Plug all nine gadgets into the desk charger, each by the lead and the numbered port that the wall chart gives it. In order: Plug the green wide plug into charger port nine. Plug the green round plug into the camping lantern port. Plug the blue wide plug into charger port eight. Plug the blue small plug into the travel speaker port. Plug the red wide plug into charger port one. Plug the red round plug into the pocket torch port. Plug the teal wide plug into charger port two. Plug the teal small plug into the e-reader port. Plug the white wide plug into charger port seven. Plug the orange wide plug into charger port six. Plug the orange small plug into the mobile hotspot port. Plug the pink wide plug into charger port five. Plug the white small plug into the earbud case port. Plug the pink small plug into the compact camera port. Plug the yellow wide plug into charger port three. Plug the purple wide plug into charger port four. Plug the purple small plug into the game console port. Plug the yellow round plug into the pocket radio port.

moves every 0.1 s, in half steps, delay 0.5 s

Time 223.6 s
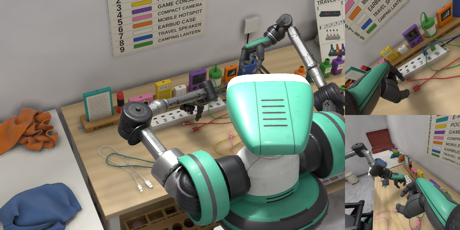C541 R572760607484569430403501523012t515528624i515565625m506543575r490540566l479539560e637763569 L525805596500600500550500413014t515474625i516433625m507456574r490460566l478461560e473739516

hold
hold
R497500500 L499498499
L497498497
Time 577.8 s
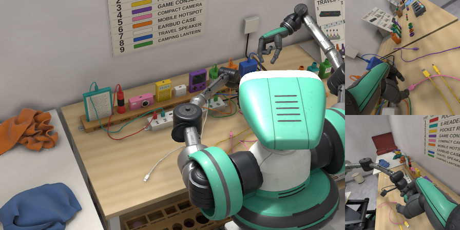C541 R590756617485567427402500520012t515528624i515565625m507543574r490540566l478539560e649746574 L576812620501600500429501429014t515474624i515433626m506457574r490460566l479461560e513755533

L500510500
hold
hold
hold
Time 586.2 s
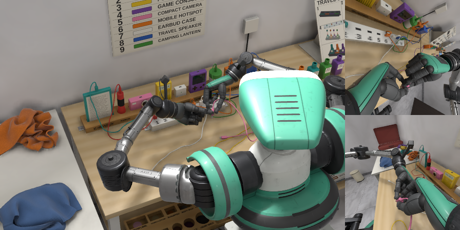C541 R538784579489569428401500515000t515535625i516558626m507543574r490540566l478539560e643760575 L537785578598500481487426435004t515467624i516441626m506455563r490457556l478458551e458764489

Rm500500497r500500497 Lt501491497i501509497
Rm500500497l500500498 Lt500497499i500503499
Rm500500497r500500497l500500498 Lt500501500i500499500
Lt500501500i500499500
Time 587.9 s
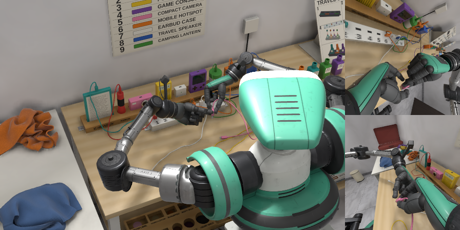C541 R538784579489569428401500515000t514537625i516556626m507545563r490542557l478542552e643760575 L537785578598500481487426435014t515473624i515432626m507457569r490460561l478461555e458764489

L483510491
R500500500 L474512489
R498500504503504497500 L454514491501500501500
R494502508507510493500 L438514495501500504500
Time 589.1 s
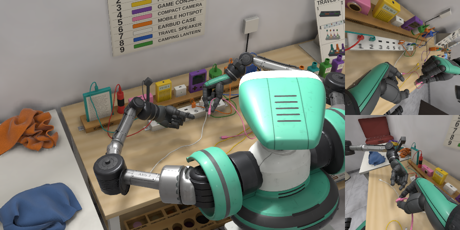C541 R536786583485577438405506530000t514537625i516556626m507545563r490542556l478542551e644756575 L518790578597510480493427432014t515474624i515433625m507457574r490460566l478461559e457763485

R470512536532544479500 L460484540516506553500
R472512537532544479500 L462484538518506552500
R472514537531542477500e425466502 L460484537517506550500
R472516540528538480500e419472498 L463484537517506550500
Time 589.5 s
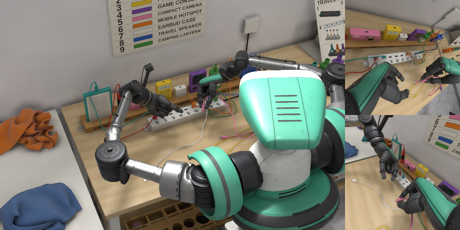C541 R530789591484590460419511558000t514537625i516556626m507545563r490542556l478542551e642747577 L507788586588542479513435425014t515474624i515433625m507457574r490460566l478461559e458755491

R470518547523530484500 L463486537516506553500e513460520
R471522551516522488500 L465486538516506553500
R476528550510512493500 L465486538515506551500
R479532545 L466488537517506550500
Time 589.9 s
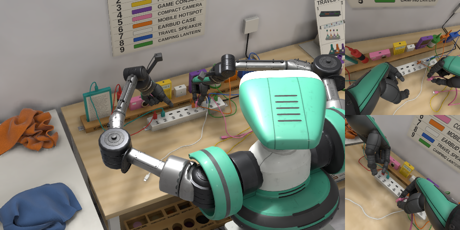C541 R525792600490598484441507581000t514537625i516556626m507545563r490542556l478542551e631740578 L498786594566573482530452417014t515474624i515433625m507457574r490460566l478461559e460748496

R485532533501502499500 L469490531515506546500
R491530522 L474492527514504539500
R495522510 L482494519510502529500
R499516501 L490498512506502519500
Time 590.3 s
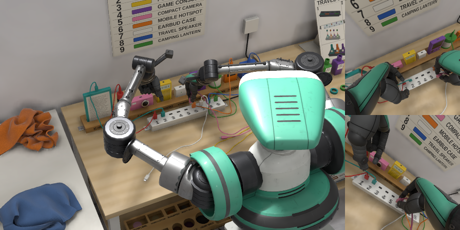C541 R519796610499600498458501591000t514537625i516556626m507545563r490542556l478542551e616737577 L489784602536593489540475412014t515474624i515433625m507457574r490460566l478461559e463740501

L494498505504502510500
hold
hold
hold
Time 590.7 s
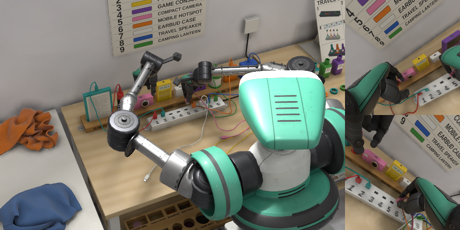C541 R516803617500600499459500591000t514537625i516556626m507545563r490542556l478542551e610741577 L482782609506600498541496409014t515474624i515433625m507457574r490460566l478461559e465737504

hold
R500506500501502504500
R499510499501506507500
R497514497501506507500
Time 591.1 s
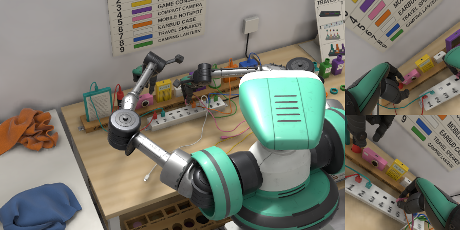C541 R516804617499600500459500591000t514537625i516556626m507545563r490542556l478542551e610742577 L480782610500600500540500408014t515474624i515433625m507457574r490460566l478461559e466736504

R496512498
R499512499
R500508500
R501504499
hold
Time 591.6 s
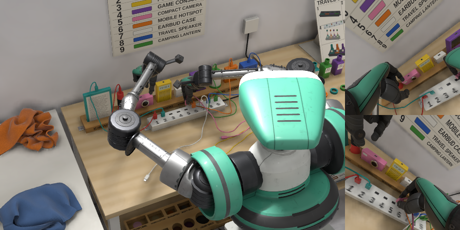C541 R516805616496600500462498592000t514537625i516556626m507545563r490542556l478542551e610743577 L480782610500600500540500408014t515474624i515433625m507457574r490460566l478461559e466736504

hold
hold
hold
R500502500500502500500t502515495i503484494r500501500e496494498
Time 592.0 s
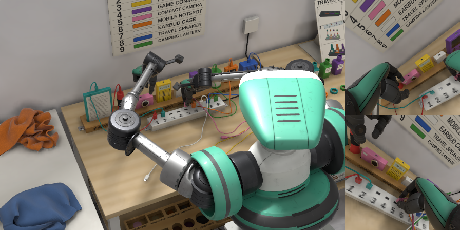C541 R516808616495600500462498593000t514537625i516556626m507545563r490542556l478542551e610744577 L480782610500600500540500408014t515474624i515433625m507457574r490460566l478461559e466736504

R500506500501504501500t502516495i503483494
R500506500501506501500
R501508499
R500508500500504500500
R500510500
R500510500500502500500
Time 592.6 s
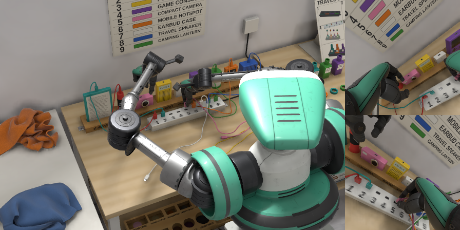C541 R516808616495600501463498593000t514537625i516555626m507545563r490543556l478542551e610744577 L480782610500600500540500408014t515474624i515433625m507457574r490460566l478461559e466736504

R501512499500502500500
R501512499
hold
hold
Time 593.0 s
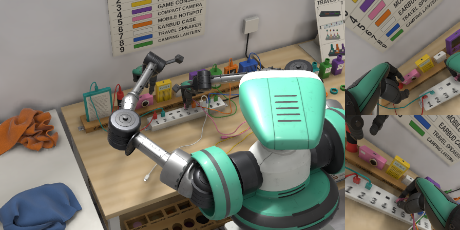C541 R516810616495600501466497594000t514537625i516555626m507545563r490543556l478542551e609744577 L480782610500600500540500408014t515474624i515433625m507457574r490460566l478461559e466736504

R501510499501502501500t503524490i504476489l501500501
R501512499501502504500t505530487i506470485
R501514499500502503500t505531486i506469484
R503516500
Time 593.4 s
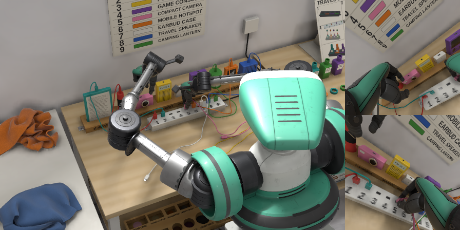C541 R516811616494600501467497594000t514537625i516555626m507545563r490543556l478542551e609745577 L480782610500600500540500408014t515474624i515433625m507457574r490460566l478461559e466736504

R501520501
R501522501
R503524500
R503526500
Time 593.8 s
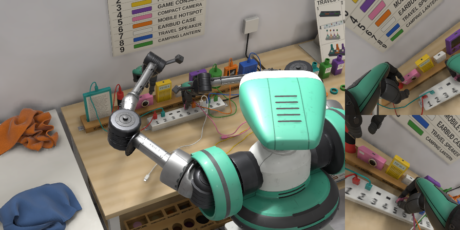C541 R515811616492600502468495595000t513538625i516555626m507545563r490543556l478542551e610745577 L480782610500600500540500408014t515474624i515433625m507457574r490460566l478461559e466736504

hold
hold
hold
hold
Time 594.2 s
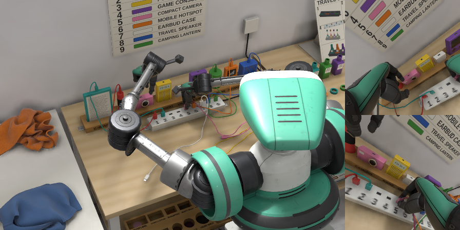C541 R515811616492600502468495595000t513538625i516555626m507545563r490543556l479542551e609746577 L481782609500600501540501408014t515474624i515433625m507457574r490460566l478461559e466736504

hold
R503510500t505527488i505473487
R501502499t503513495i502487494m500501503r500500503l500500501
R500500500t502496499i500504498m500497506r500496506l501498505
Rt502491500i499510499m500499506r500497508l501498507
R500494500t502490500i499511500
R501484499m500500502r500501503l500499504
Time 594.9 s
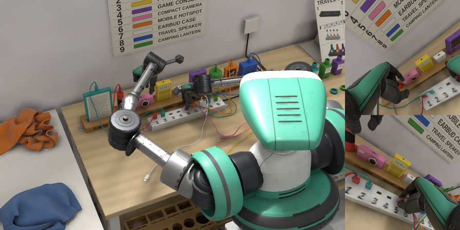C541 R516812616492600502469495595000t513538625i516555626m507545563r490543556l479542551e609746577 L481782610500600501540500408014t515474624i515433625m507457574r490460566l478461559e466736504

R501472499t500498500i500502500m500500502r500500502
R502464496m500500502l500500501e506476500
R506454483i500499500m499500502
R517446471m499500502
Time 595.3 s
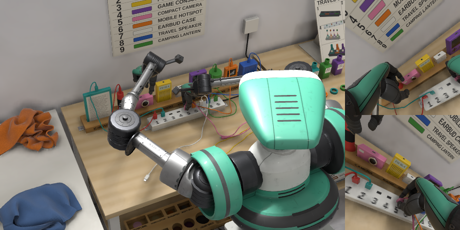C541 R516813616493600502468496595002t514534624i516559625m507543569r490540562l479540556e610746577 L480782610500600500540500408014t515474624i515433625m507457574r490460566l478461559e466736504

R534442463m500500502
R552444462499498499500
R576448473499496496500
R595452491499496496500e592470496
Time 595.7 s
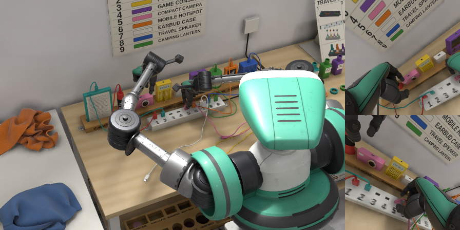C541 R516808616493600502469496595012t515528624i515566625m507543571r490540566l479539560e610744577 L480782610500600500540500408014t515474624i515433625m507457574r490460566l478461559e466736504

R610458510497496494500e605476490
R617462523497494494500e607484483
R619464528497492494500e608496476
R619464528497492494500e604498468
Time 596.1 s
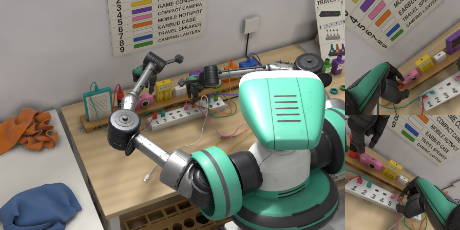C541 R522797609493600502468496595012t515528624i515566625m506543574r490540566l479539560e619738578 L480782610500600500540500408014t515474624i515433625m507457574r490460566l478461559e466736504

R608466525497494494500e589498466
R593472520497496494500
R566480515
R542486510497498497500
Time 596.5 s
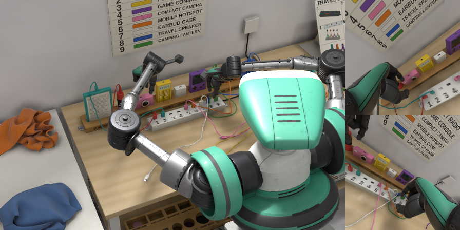C541 R543788610496600502465497594012t515528624i515566625m507543574r490540566l479539560e639733576 L480782610500600500540500408014t515474624i515433625m507457574r490460566l478461559e466736504

R521492505
hold
hold
hold
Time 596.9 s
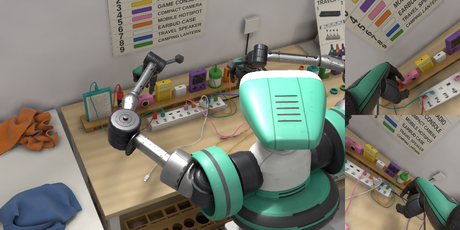C541 R565781615499600501461499592012t515528624i515566625m507543574r490540566l479539560e658733569 L481782610500600500540500408014t515474624i515433625m507457574r490460566l478461559e466736504

B500503500
R500500500 B500512500
B500525500
R492498497501500499500 B501539500
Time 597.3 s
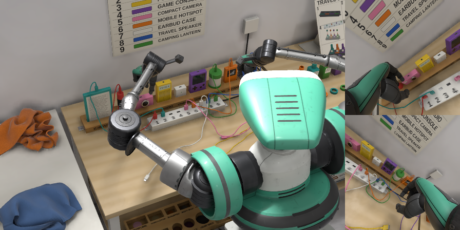C541 R570779617500600499460500592012t515528624i515566625m507543574r490540566l479539560e662734567 L480782610500600500540500408014t515474624i515433625m507457574r490460566l478461559e466736504

B501550500
B501557500
B501561500
B501563500
B501561500
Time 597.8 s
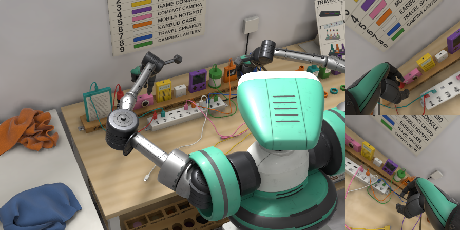C541 R567780615499600499460500592012t515528624i515566625m507543574r490540566l479539560e658734565 L477782609499600500540500408014t515474624i515433625m507457574r490460566l478461559e461736502

B501554500
B501545500
B501535500
B501522500
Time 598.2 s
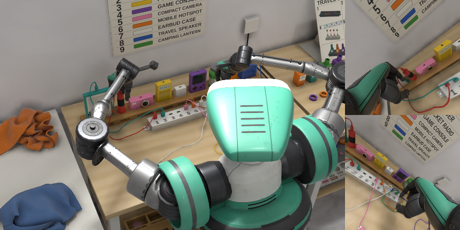C541 R545779606500600500460500592012t515528624i515566625m507543574r490540566l479539560e637734557 L455782599500600500540500408014t515474624i515433625m507457574r490460566l478461559e441736494

hold
hold
hold
hold
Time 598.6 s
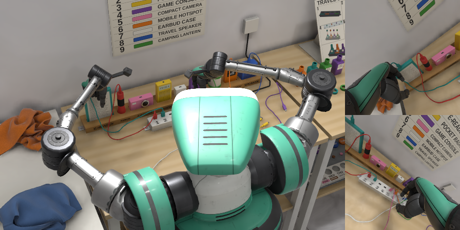C541 R524779598501600500460500592012t515528624i515566625m507543574r490540566l479539560e616734548 L434782591501600501540500408014t515474624i515433625m507457574r490460566l478461559e421736485

hold
hold
Lt500502501i500496501
Lt499513502i499485502
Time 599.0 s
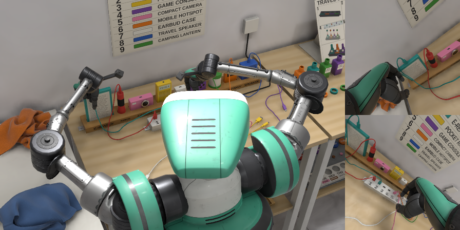C541 R520779596500600500460500592012t515528624i515566625m507543574r490540566l479539560e611734546 L430782589500600500540500408014t515474624i515433625m507457574r490460566l478461559e415736483

Lt500526501i500472501
Lt500532498i500471498
Lt501526497i501478497
hold
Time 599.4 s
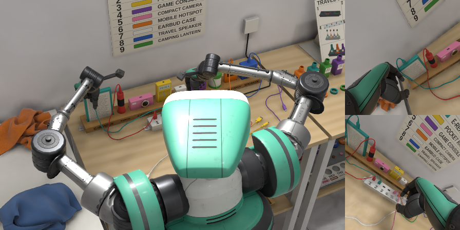C541 R520779596500600500460500592012t515528624i515566625m507543574r490540566l479539560e611734546 L430782589500600500540500408014t515474624i515433625m507457574r490460566l478461559e415736483

hold
hold
Li500499500
Lt500497501i500501501
